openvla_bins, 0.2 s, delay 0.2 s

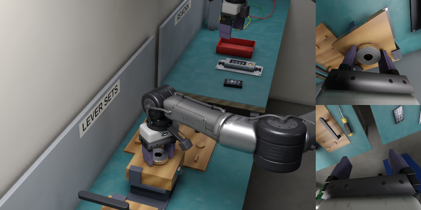R 254 -258 1460, -3 85 53, 55 -43 72, 94. L 1 138 1178, -3 85 53, -85 26 -45, 56. Camera 861, 3 -85 -53

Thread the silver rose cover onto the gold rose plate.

128 128 128 128 128 128 255 128 128 128 128 128 128 126
